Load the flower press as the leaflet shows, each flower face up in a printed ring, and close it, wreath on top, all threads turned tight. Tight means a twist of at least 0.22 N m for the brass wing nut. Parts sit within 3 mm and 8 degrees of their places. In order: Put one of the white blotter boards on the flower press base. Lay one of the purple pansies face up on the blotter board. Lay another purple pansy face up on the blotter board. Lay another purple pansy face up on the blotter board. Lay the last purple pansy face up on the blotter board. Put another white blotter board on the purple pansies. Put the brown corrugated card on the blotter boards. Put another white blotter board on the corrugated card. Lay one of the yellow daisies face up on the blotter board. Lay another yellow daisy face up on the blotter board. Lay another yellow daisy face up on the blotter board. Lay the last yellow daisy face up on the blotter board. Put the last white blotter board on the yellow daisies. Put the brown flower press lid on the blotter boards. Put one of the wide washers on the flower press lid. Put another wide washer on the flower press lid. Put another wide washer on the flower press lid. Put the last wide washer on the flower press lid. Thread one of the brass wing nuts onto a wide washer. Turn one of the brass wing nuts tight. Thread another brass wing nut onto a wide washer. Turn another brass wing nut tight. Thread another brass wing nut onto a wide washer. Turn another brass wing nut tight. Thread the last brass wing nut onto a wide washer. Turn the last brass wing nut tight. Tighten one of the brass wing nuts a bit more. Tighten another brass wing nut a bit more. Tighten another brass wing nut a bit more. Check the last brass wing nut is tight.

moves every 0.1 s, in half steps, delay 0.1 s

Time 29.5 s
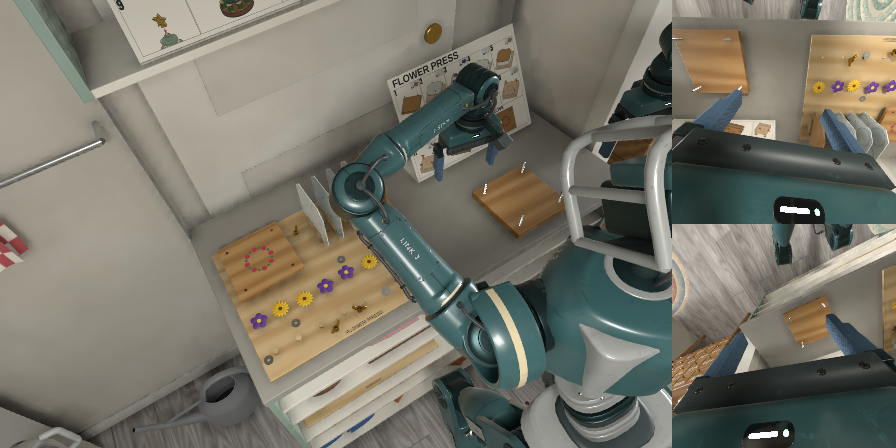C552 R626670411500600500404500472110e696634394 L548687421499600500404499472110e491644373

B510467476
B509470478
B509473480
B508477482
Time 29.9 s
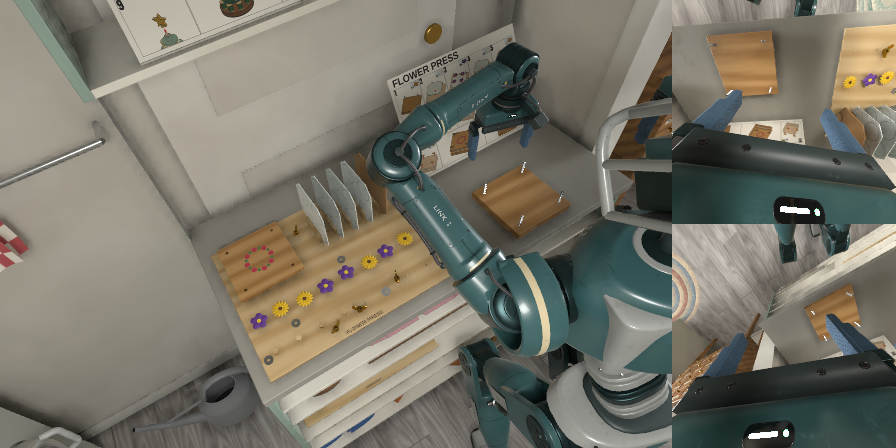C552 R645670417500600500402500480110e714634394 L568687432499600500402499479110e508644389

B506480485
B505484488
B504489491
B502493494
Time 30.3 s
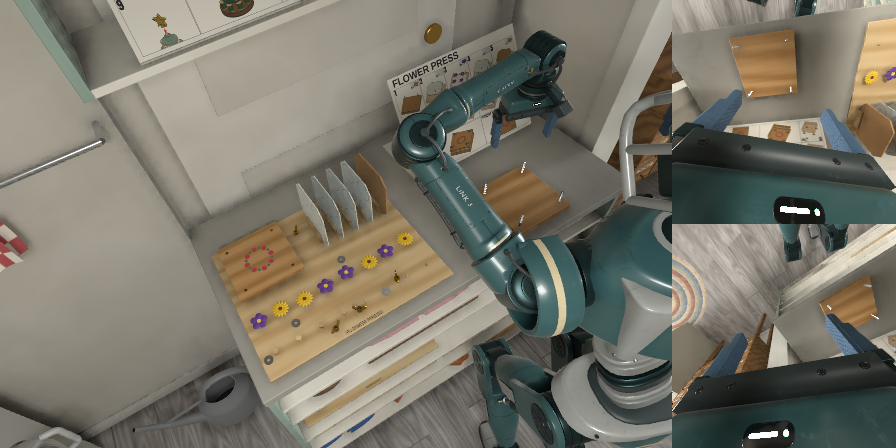C552 R657670419499600500401500484110e725634394 L581687438499600500401499484110e518644398

hold
hold
hold
hold
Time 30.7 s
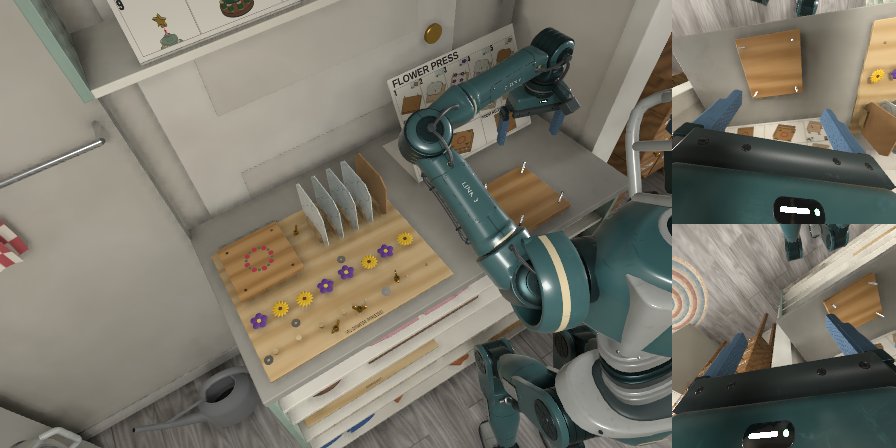C552 R659670420500600501401500485110e727634394 L583687439499600500401499485110e521644400

hold
hold
hold
L465504497500472500460
L430506495500444500460
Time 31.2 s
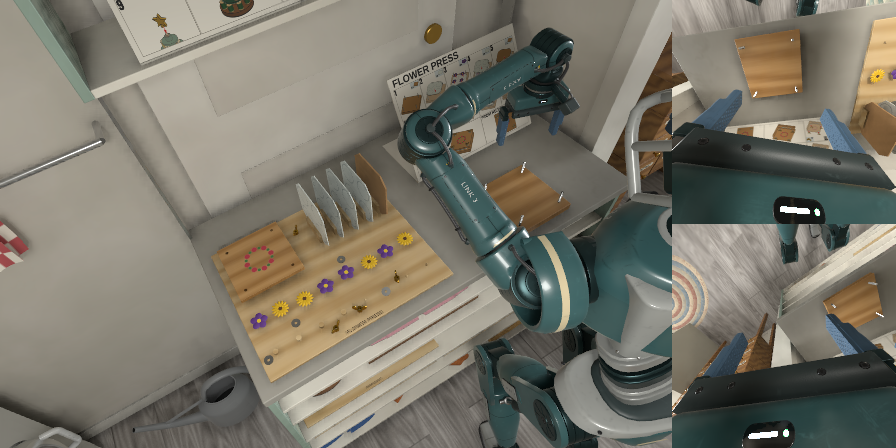C552 R659670420500600501401500485110e727634394 L583687439500600500401500485110e521644400

L415506491500436500460
L417506493500436500460
L419506494500434500460e452506451
L419506494500434500460e457504450
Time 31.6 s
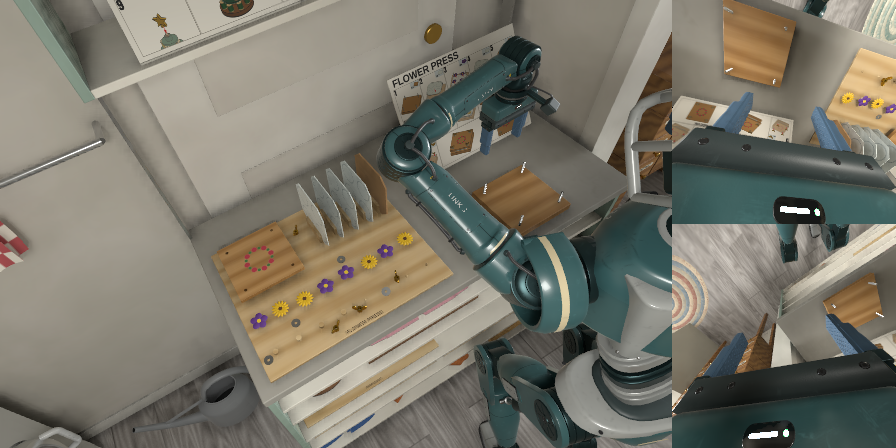C552 R659670420500600501401500485110e727634394 L567688438500600500418500443078e509646391

L421508493500434500460
L423508494500434500468
L426506494499434502500
L426504494499434502500
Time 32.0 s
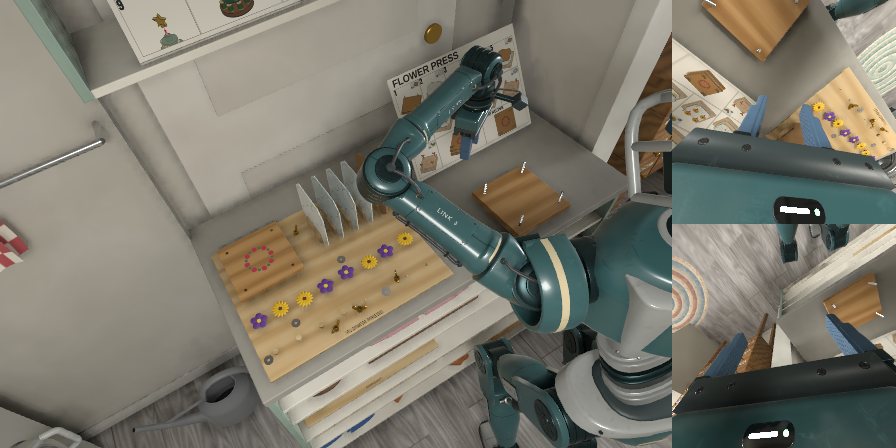C552 R659670420500600500401500485110e727634394 L549690437500600500455500411042e500648381

L426506494500434500500
L427506495500436500500e476512461
L430506495500436500500e481508464
L429506493500434500500
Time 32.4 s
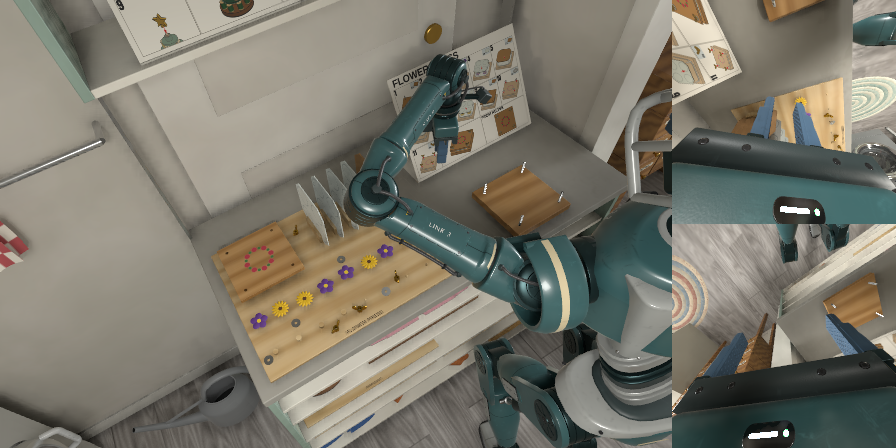C552 R659670420500600501401500485110e727634394 L533691435500600500504500400028e494651373

L417508493500436500500
L405508492500436500500
L400508493500434500500
L404508493499434502500
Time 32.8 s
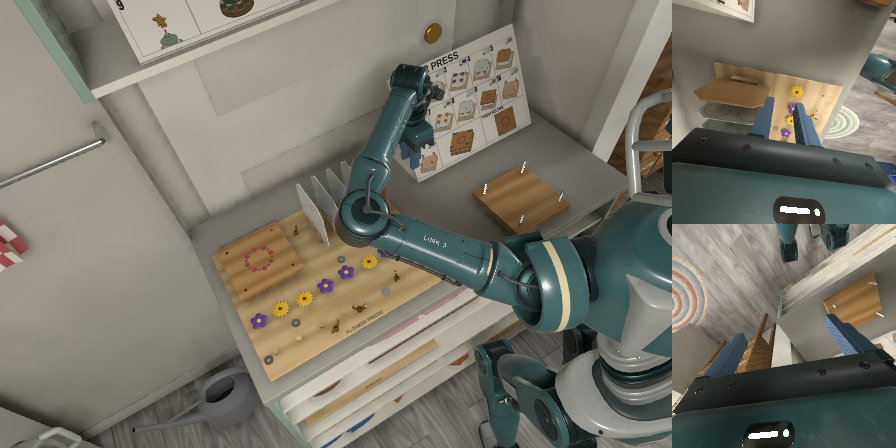C552 R659670420500600501401500485110e727634394 L515693433500600500551500414028e489656365

L407508493499434502500e490514476
L410508492500436500500e493506478
L413508492500436500500e494508484
L419508494500436500500
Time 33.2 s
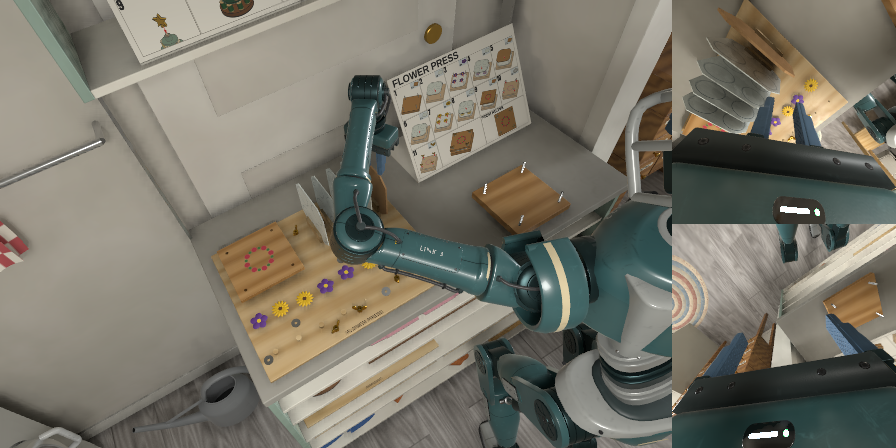C552 R659670420500600500401500485110e727634394 L494694432500600500586500450028e487659359

L417508495499436502500
L416506494499434502500
L419506494500436500500
L417508493500434500500
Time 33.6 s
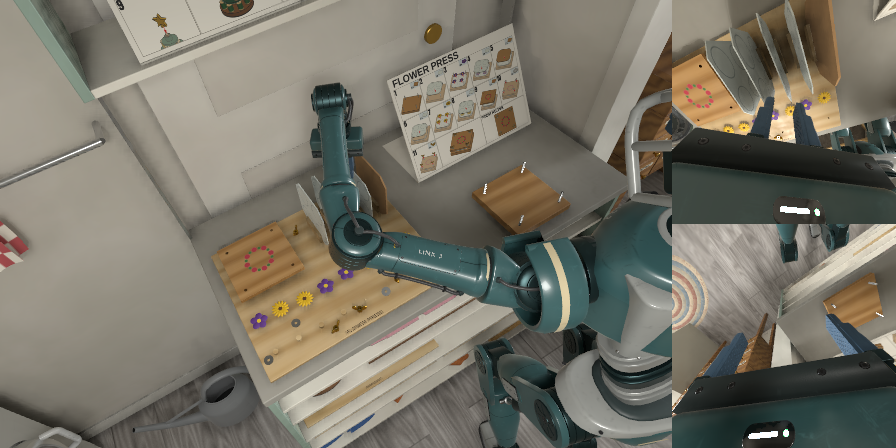C552 R659670420500600501401500485110e727634394 L478696430500600500600500491028e486661359

L419508494500436503500
L426506497500442503500
L455504498500464500500
L483502500500486500500
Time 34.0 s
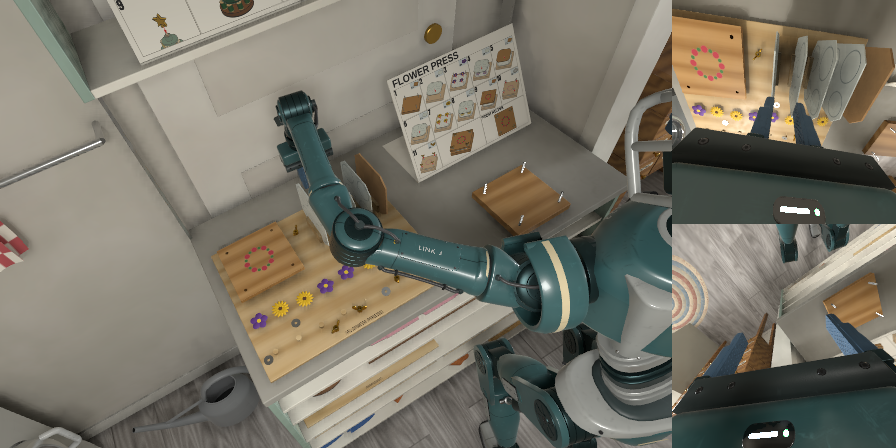C552 R659670420500600501401500485110e727634394 L460698428500600500592500539028e487661361

hold
L502498501
hold
hold
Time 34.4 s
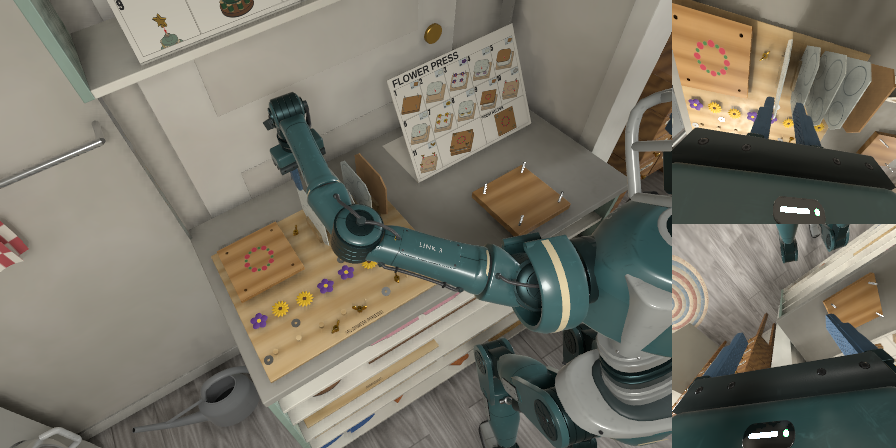C552 R659670420500600501401500485110e727634394 L456698428500600500587500550028e487661362

hold
L497518500500502500490
L492538501
L490546500500502500500e497510490
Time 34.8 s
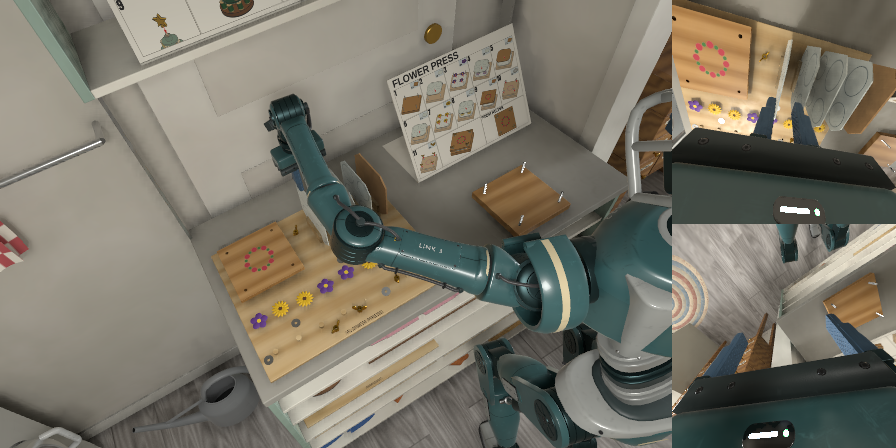C552 R659670420500600501401500485110e727634394 L456700428500600500587500549019e487662362

L494544501
L497540500
L499536502
L499522502
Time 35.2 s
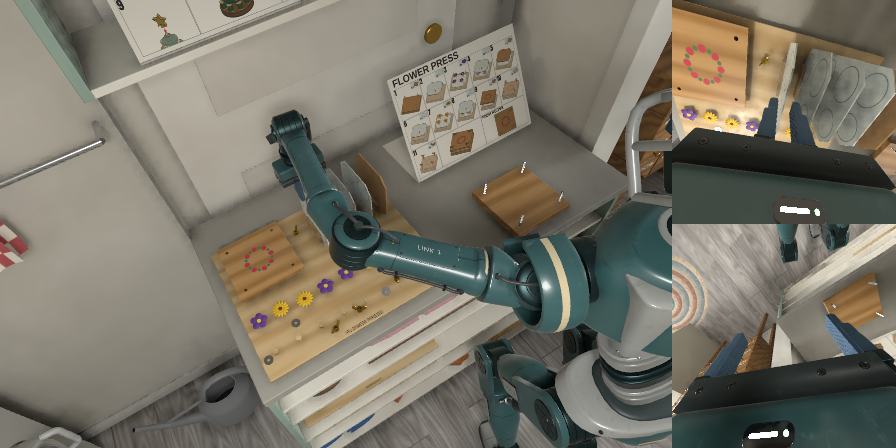C552 R659670420500600501401500485110e727634394 L455709428500600500588500548018e486664361

hold
hold
L501500498502500501482
hold
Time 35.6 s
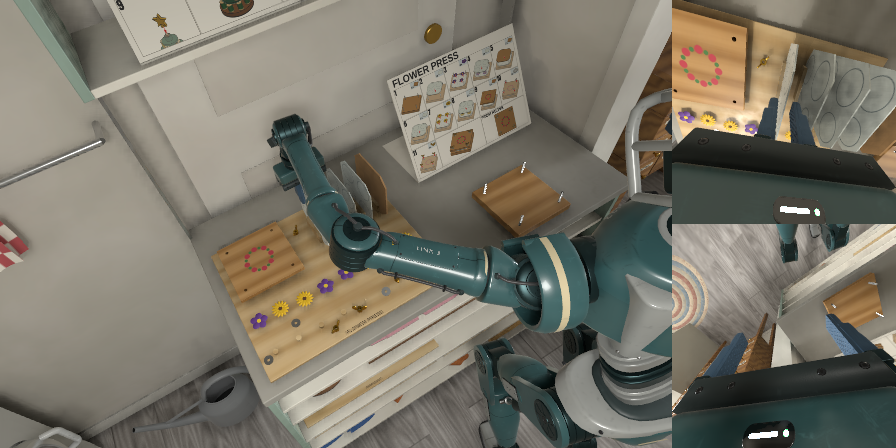C552 R659670420500600501401500485110e727634394 L455712429500600500588500548018e486665361

L500500500500500500500
hold
hold
hold
